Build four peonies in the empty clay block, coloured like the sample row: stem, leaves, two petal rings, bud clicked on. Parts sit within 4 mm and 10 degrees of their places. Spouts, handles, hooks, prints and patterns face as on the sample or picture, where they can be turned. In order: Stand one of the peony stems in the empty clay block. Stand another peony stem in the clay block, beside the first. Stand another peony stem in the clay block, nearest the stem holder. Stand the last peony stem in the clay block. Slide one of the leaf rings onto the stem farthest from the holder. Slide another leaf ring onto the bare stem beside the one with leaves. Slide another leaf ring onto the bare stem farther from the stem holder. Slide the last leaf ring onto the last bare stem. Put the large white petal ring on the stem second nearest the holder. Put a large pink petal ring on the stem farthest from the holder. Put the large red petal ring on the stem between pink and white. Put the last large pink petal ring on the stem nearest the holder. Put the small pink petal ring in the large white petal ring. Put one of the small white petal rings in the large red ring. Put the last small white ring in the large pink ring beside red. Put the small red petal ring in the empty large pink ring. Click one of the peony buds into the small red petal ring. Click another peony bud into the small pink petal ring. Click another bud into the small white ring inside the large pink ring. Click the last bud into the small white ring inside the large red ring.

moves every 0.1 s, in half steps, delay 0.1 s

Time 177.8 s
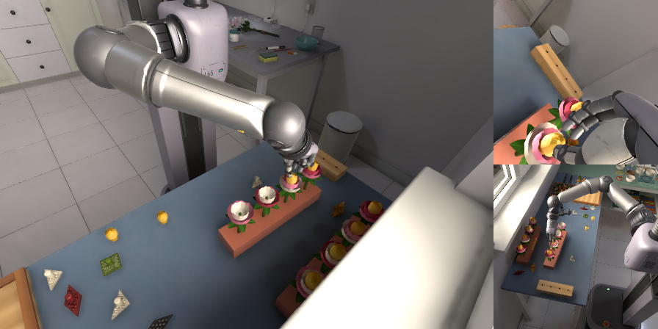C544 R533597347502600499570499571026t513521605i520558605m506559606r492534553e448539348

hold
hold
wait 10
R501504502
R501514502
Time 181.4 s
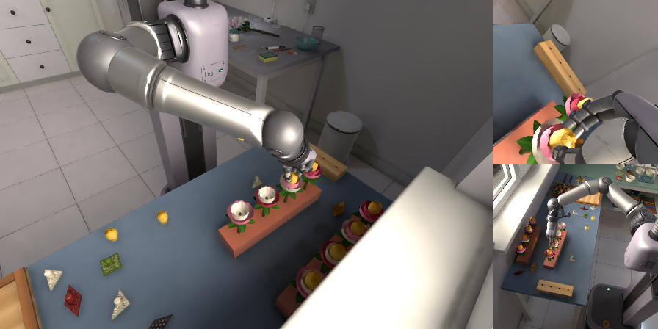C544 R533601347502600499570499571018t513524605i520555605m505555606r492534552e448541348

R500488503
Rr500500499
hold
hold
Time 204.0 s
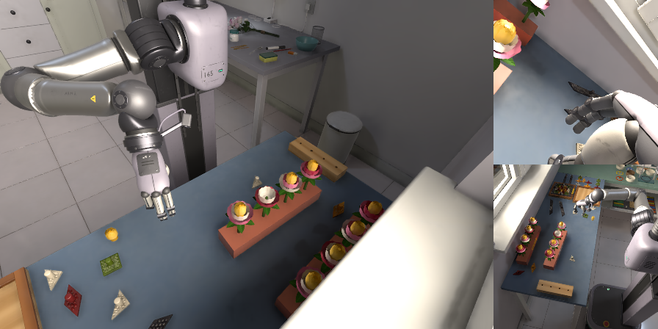C544 R464600323501600500528500404037t512515605i520564606m505564605r492534555e387568372

R422520502501546502500
R426520501500546503500
R433520500500546503500
R443518500498546501500
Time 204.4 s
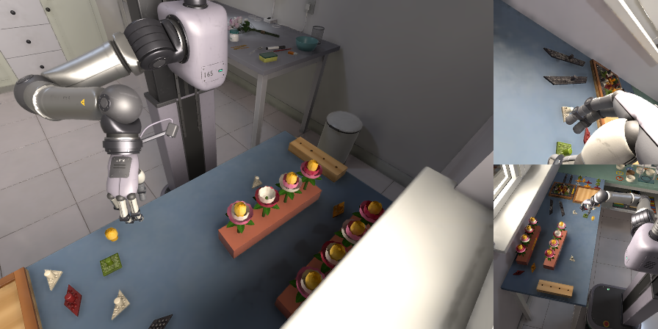C544 R449605323500600500498500400037t512515605i520564606m505564605r492534555e383578381

R450516499500546500500
R456518500500544500500
R453524500501540502500
R446534500501534502500
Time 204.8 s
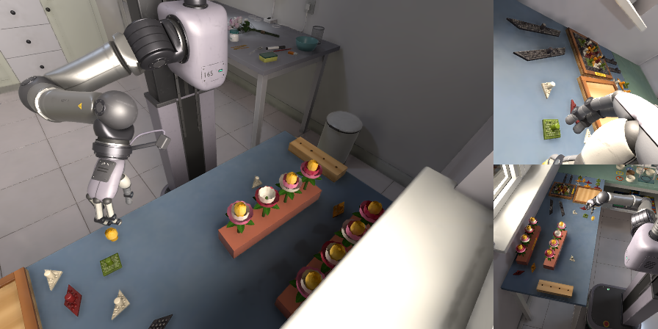C544 R441607323501600500474500403037t512515605i520564606m505564605r492534555e383579383

R439554501500522500500
R439572501
R456574500
R476562502
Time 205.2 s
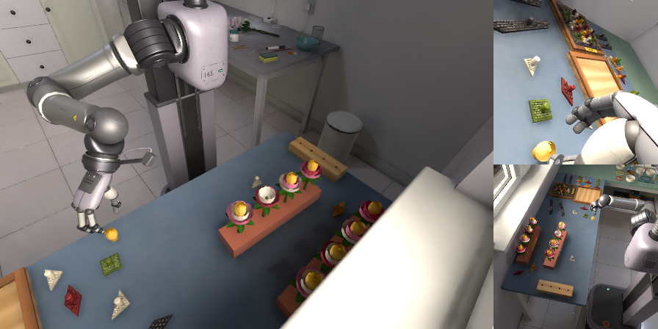C544 R430619323501600500462501407037t512515605i520564606m505564605r492534555e380583393

R494538502
R500518500
hold
hold
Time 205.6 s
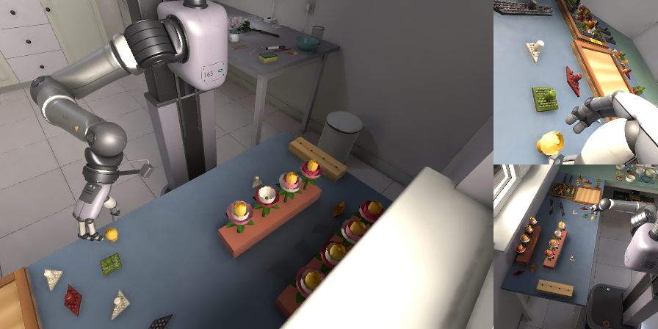C544 R429624323501600500463500407037t512515605i520564606m505564605r492534555e379584394

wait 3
R503498500
hold
hold
R503518500t500506500i500494500m500495500
R504532499
R503532500i500494500m500495500
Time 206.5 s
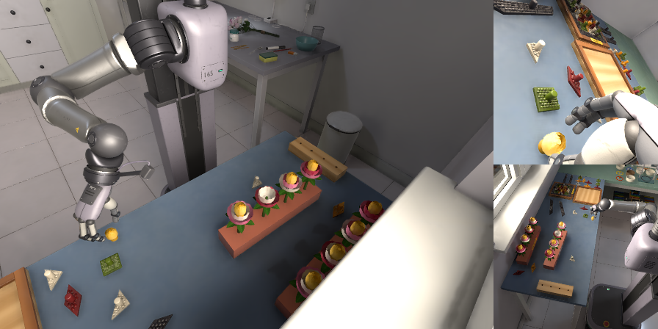C544 R429626323501600500463500407029t512519605i520560606m505560605r492534555e380584394

Rt500505500i500494500m500495500
Rt500504500i500494500m500495500
Rt500504500i500493500m500495500
Rt500502500m500495500
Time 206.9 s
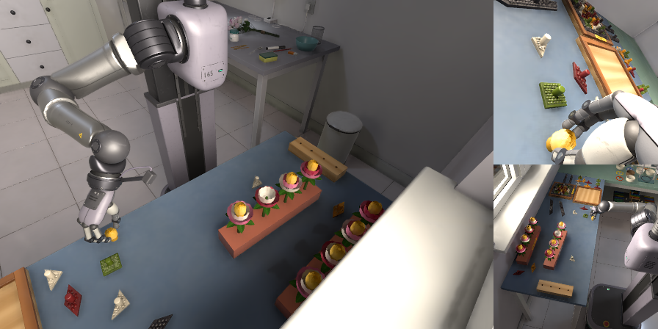C544 R429629323501600500463500407020t512522605i521554606m505555605r492534555e379584394

Ri499497499m500499499
Rt501506499i499497499m500499499r500500499
R503496500t501506498r500500498
R503482500t501508498i499496499m500498500
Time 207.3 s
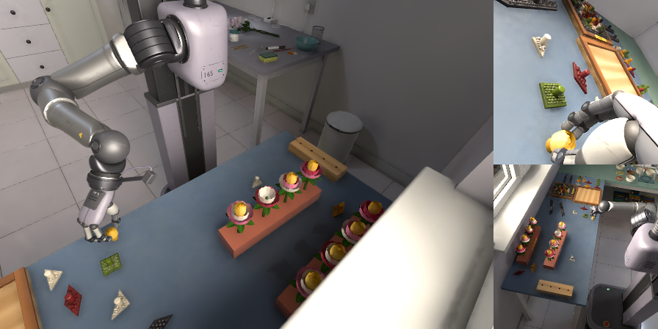C544 R429629323501600500463500407019t512522605i520553606m505554605r492534555e379584394

R504460499t501506499r500500498
R514430501
R527408504e509490470
R553398508r500501499e517480445
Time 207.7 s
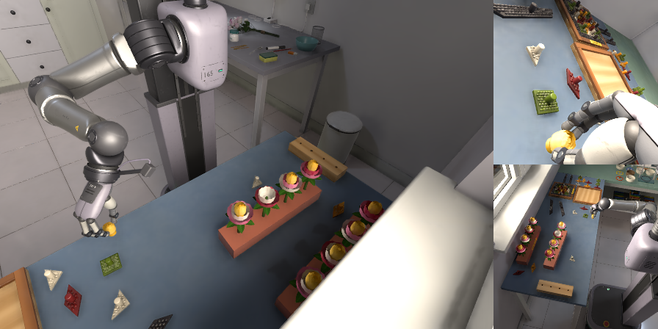C544 R430621323501600500463500407018t512523605i520553606m505554606r492534552e379583393

R576402510501496502500
R597418514501482502500
R609436517501468502500
R622452519500464500500
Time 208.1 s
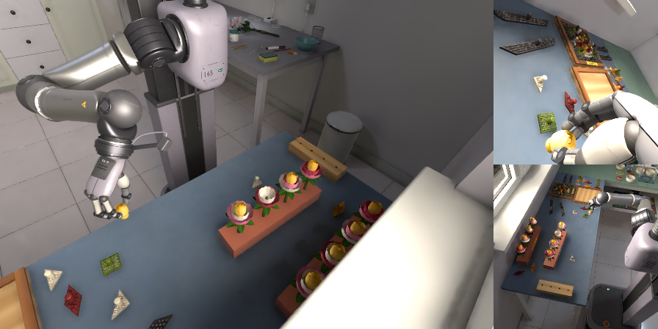C544 R443605324500600500468500405018t513523605i520553606m505554606r492535552e383577382

R630460520500466500500
R634466522500468500500
R636468521500470500500
R636470521500470500500
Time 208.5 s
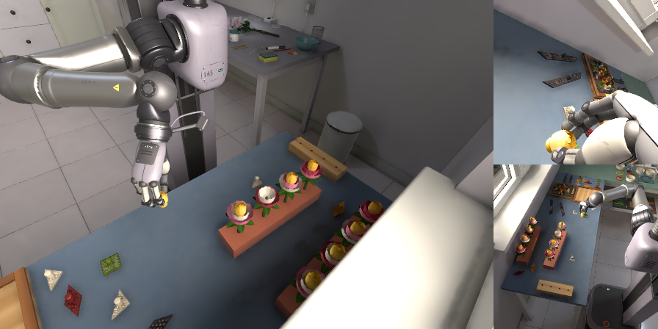C544 R468598328500600500490500400018t513523605i520553606m505554606r492535551e395554363

R637470520500472497500
R639470521500470497500
R637470522500470497500
R631476522500464500500e603444478
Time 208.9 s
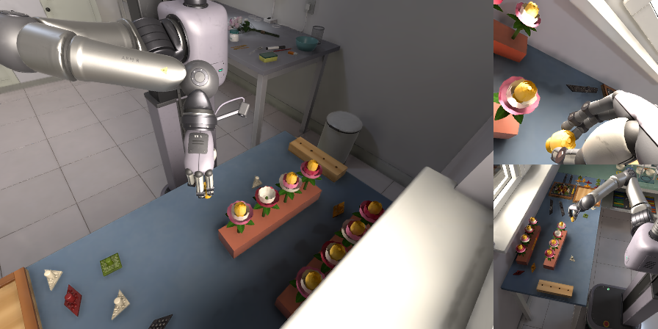C544 R491593331500600500508500400018t513523605i520553606m505554606r492535551e415535355

R623482521500462500500
R616496519502470499500
R608512518500482497500
R581530514
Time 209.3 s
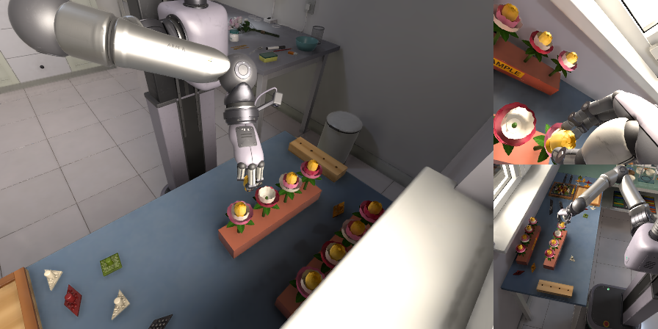C544 R512592334500600501525501403018t513523605i520553606m505554606r492535551e432529353

R549540509
R519532505t500506499i500496499r500500499
R504516502
hold
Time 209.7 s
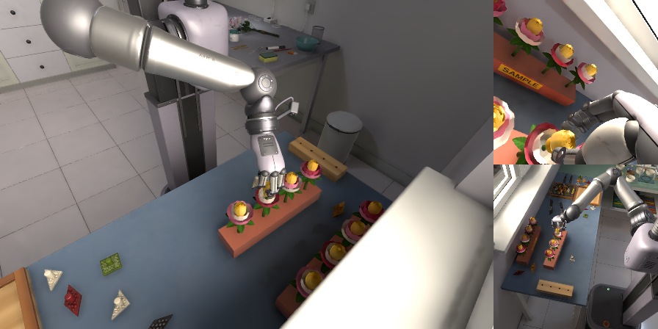C544 R518597335500600500526500403018t512523605i521553606m505554606r492535551e439529352

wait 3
R500498503
hold
hold
R500504503t501510497i499494498m500495498
R501508504t501512497r500501498
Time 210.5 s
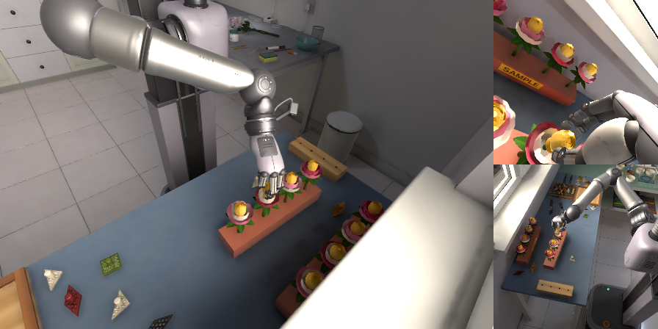C544 R518597335501600500526500404018t512523605i521553606m505554606r492535551e439529352

R501514504t501513497i498493498m500494498
R501514504t501512497
R500518503r499501498
R501518502
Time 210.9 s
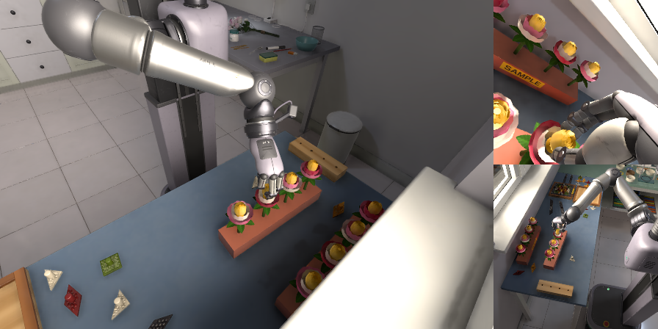C544 R518600335501600500526500403017t512524605i520552606m505553606r492536549e440530351

R501518502
R501518502
hold
R498514501
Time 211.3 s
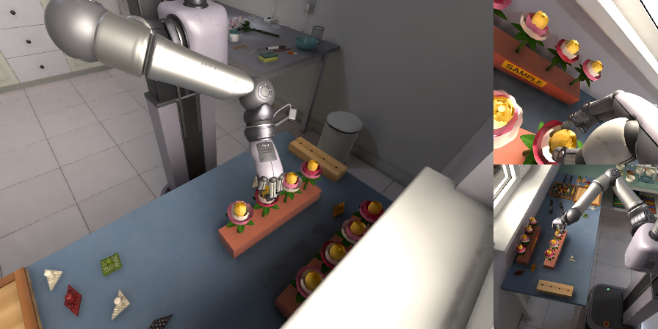C544 R518601335501600500526499404017t512523605i520552606m505553605r491536547e441530351

R498506501
R498498501e496504498
R500492500
R500488500
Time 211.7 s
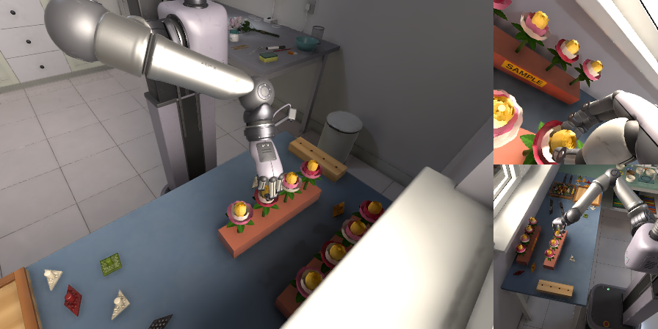C544 R518601335501600500526500404017t512523605i520552606m505553605r491536547e440530351

R501488502
hold
hold
hold
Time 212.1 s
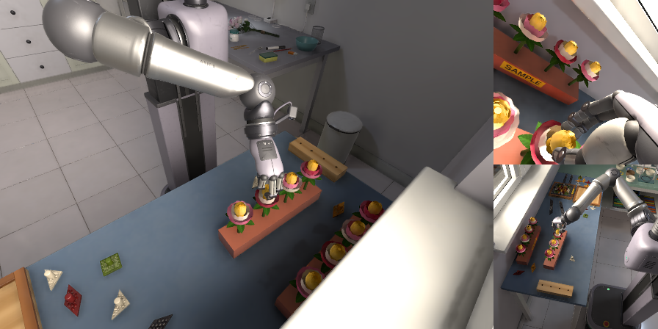C544 R518599335500600500526500404017t512523605i520552606m505553606r491536547e440530351

hold
R500498503
Rt501509498i499495499m500496499
R500502503t500503500i500498500m500499500
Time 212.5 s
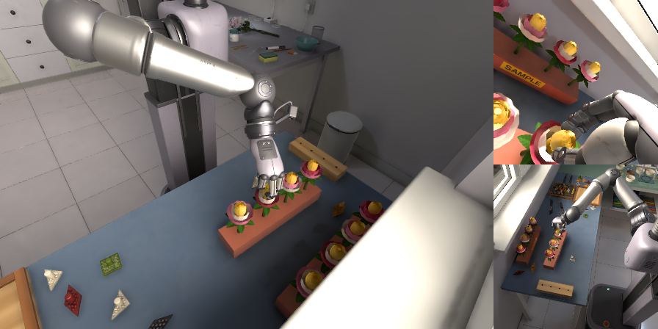C544 R518599335500600500526500404017t512523605i520552606m505553606r491536547e440530351

R501506502t500499500i500501500m500501500
R501506502t500498500i500502500m500502500
Rt500497499i500504499m500503499
Rt500496500i500504500m500504500
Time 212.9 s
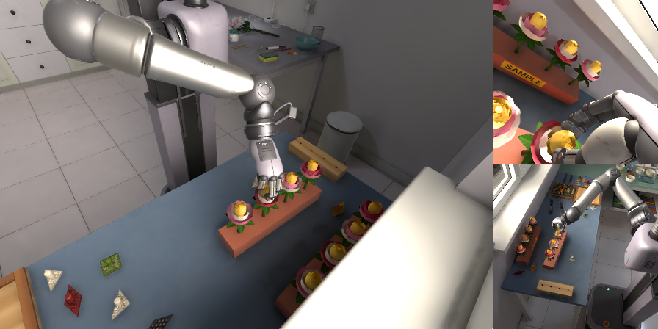C544 R518600335501600500526500403021t512521605i520554606m505555606r491536547e440530351

R500494503i500506500m500505500r500499503
R501482502t501499500m500503500r500499504
R501470502i499502500r500499504
R501472502r500499504
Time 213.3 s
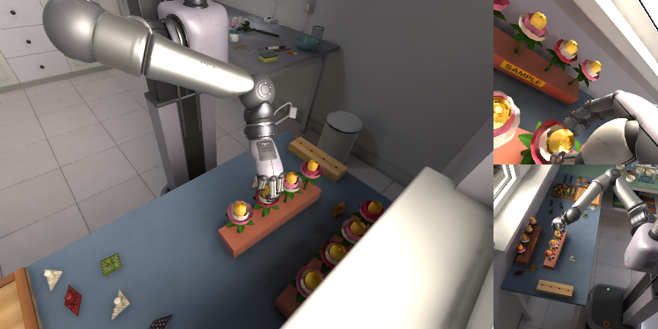C544 R518599335500600500526500404029t512518605i520560606m505560606r491536549e440530351

Rr501499504
Ri500500499
Rr500499502
hold
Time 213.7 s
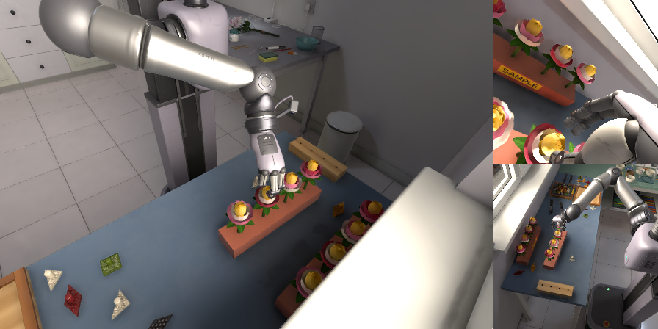C544 R518596335501600500526500404028t513519605i520560605m505560605r492534555e439529352

hold
Rt500505500i500496500m500495500
hold
Rt500505500i500496500m500495500
Rt500505500i500496500m500494500
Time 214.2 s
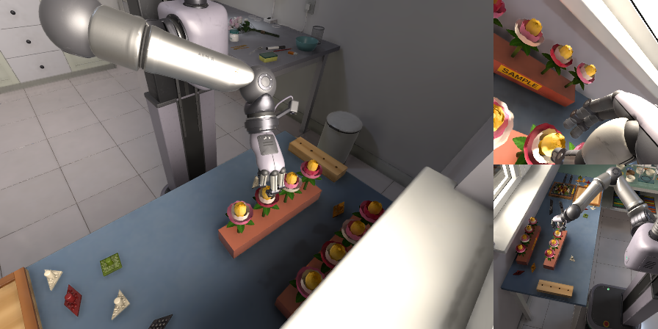C544 R518596335501600500526500404021t513523605i520557605m505556605r491534555e439529352

Rt500504500i500496500m500495500
Rt500504500i500496500m500494500
Rt500505500i500496500m500494500
Rt500505500i500496500m500494500
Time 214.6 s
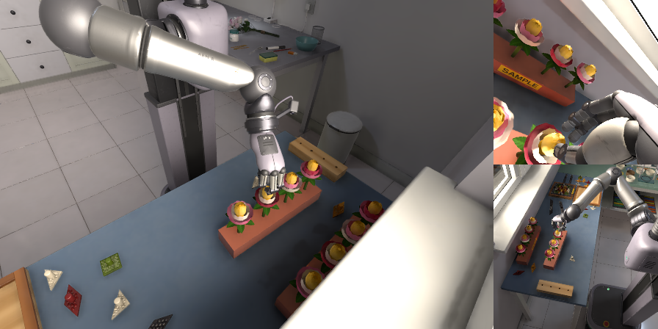C544 R518596335501600500526500404010t513528605i520552605m505548606r491534555e439529352

Rt500505500i500496500m500494500
Rt500505500i500495500m500495500
Rt500505500i500495500
Rt500504500i500495500
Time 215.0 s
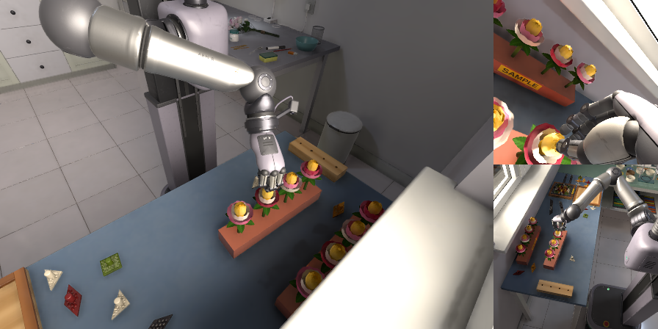C544 R518596335501600500526500404000t513534605i520546605m505542606r491534555e439529352

Rt500502499i500497500m500499499
Rt500506498i499498499m500497498
Rt500510496i499496498m500495497r500500498
Rt500508498i499498499m500496498
Rt500504499i500499500m499498499r500500497
Rt500504499m499498499
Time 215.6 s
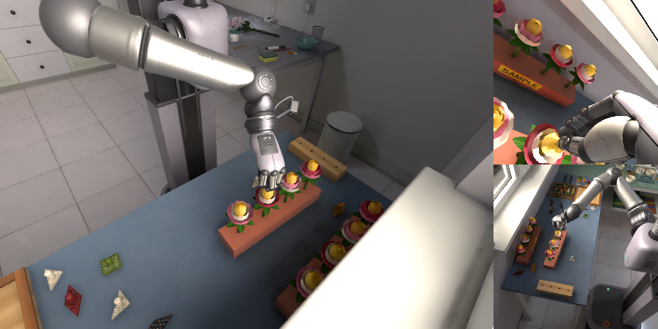C544 R518596335501600500526500404000t513536604i520544605m506542605r491534553e439529352

Rr500501498
hold
R501502502
R501506502
R501512502
R500514503
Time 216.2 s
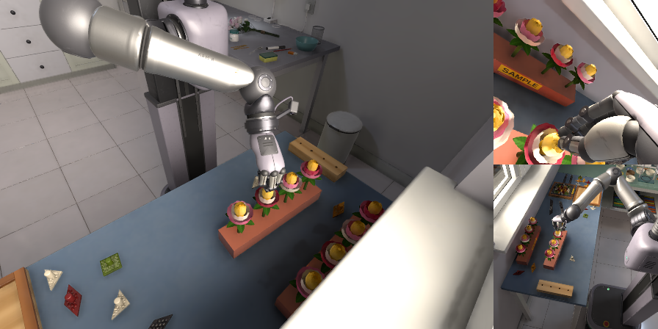C544 R518597335500600500526500403000t513536605i520544605m505542605r491535551e439529352

R500518503
R500524503t500508497i499496498m500496498
R501526502t500510496m500495498r500501498
Rt500507497m500494498
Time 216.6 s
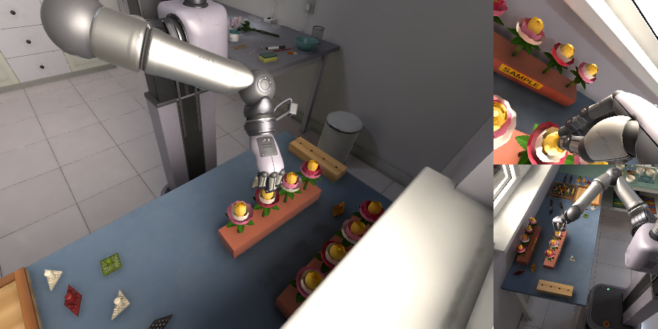C544 R518598335501600500526499404000t513537604i520545605m505541605r491535551e440529352

Rt500506498i499496499m499495499
hold
R499520498
R499512498
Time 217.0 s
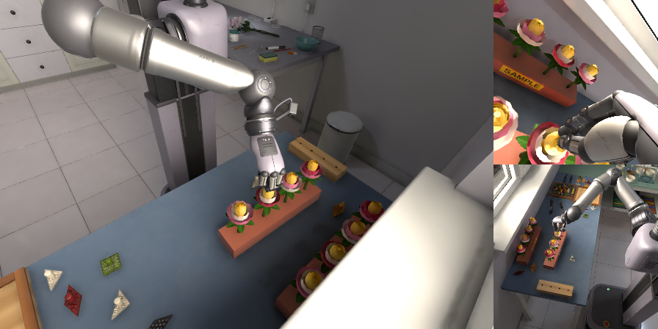C544 R518598336502600500526499404000t514537604i520545606m505539605r491536549e440529352

R499504498
R499496498
R500492500
hold
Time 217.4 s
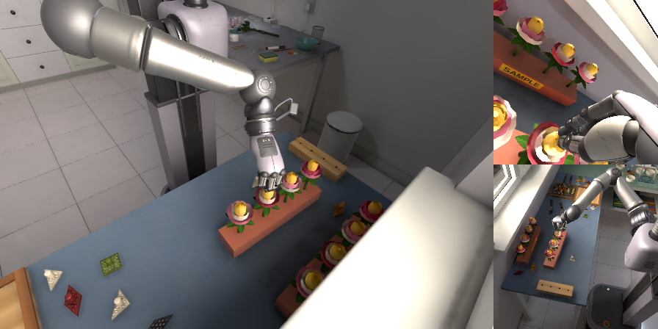C544 R518597335501600500526500404000t514537604i520544606m505539605r491536549e439529352

Rm500499499r500499501
Rm500499498
Rt500508497
Rt500508497i499496498m500497498r500501499
Rt500509496r500501498
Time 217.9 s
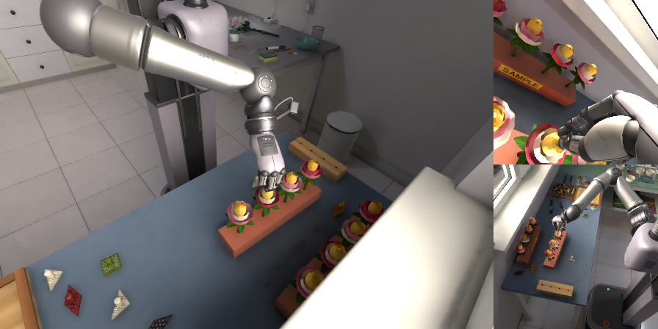C544 R518597335500600500526500403000t514537604i520544605m505541605r491535550e439529352

R500498503t500509497
Rt500502499i500501500m500502500r500499501
Rt499489501i501510501m501513501r500499504
Rt499480500i501514500m500518500r501498506
Rt499480501i500515500m500515500r500499505
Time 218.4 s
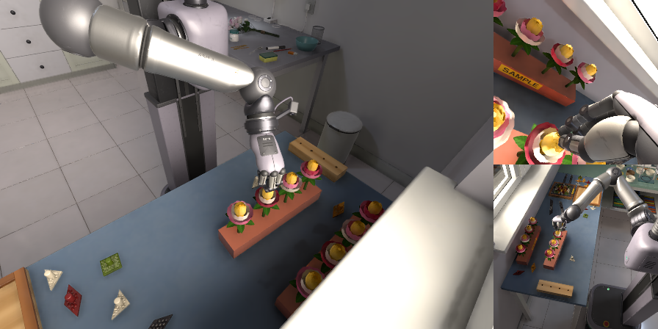C544 R518597335500600500526500404002t513534604i521549606m505547605r491535551e439529352

Rm500511500
Rt500494500i499505500r500500502
hold
hold
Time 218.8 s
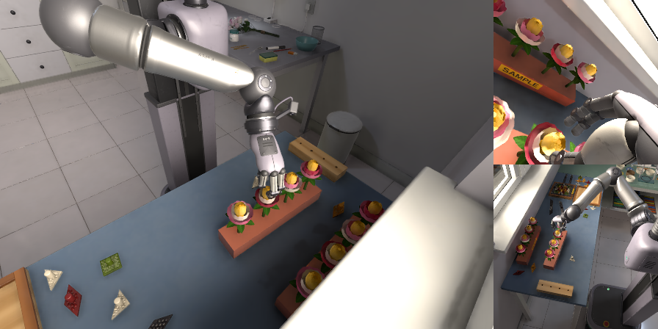C544 R518597335501600500526500404031t513518605i520561606m505561605r491534555e439529352

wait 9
R501500502
R501510502e502510496
R501520502e503514495
R501522502
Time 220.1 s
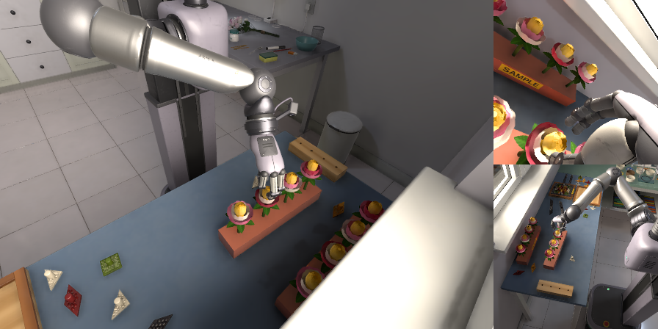C544 R518598335500600500526500404032t513517605i520561605m505562605r492534556e439530351

R501518502
hold
hold
hold
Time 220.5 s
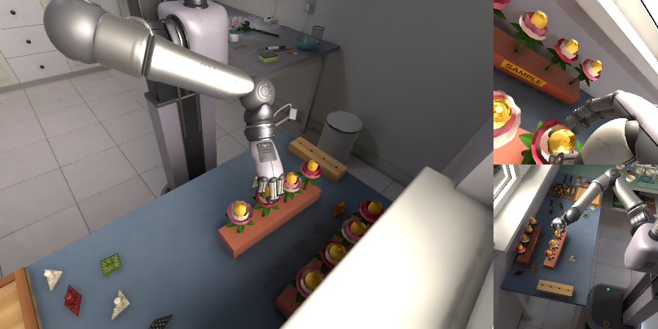C544 R518601335501600500526500404032t513517605i520561605m505562605r492534556e440531351

hold
Rt500506500i500494500m500495500
hold
Rt500506500i500494500m500495500
Rt500505500i500494500m500494500
Rt500504500i500494500m500495500
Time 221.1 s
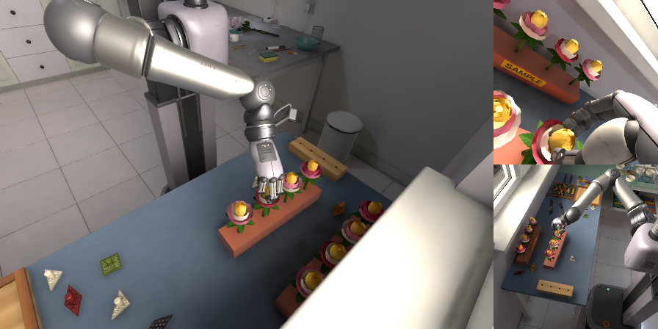C544 R518601335500600500526500404022t513522605i520556606m505557605r492534556e440531351

Rt500499500i500499500m500494500
Rt500504499i499497499m500499499
Rt501510497i499496498m500498498r500500498
hold
